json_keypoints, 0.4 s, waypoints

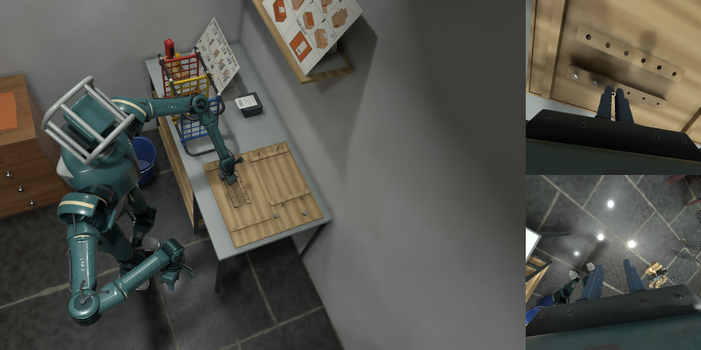R 368 -345 366, 3 -27 -96, -16 -95 26, 36. L 485 275 66, 9 7 -99, 62 -78 0, 8. Base. Camera 537 -702 1854, 6 51 -86, 98 13 14
{"right": {"points": [364.2, -313.0, 481.4, 372.0, -318.0, 358.5, 363.2, -371.7, 373.0]}, "left": {"points": [473.8, 267.0, 185.5, 493.4, 264.5, 66.3, 476.1, 286.1, 66.2]}, "base": [0.0, 0.0, 0.000]}

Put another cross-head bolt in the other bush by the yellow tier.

{"right": {"points": [364.0, -312.9, 481.5, 371.8, -318.0, 358.6, 363.1, -371.6, 373.1]}, "left": {"points": [431.2, 338.5, 331.7, 460.7, 301.3, 221.0, 447.3, 314.7, 214.8]}, "base": [0.0, 0.2, 0.000]}
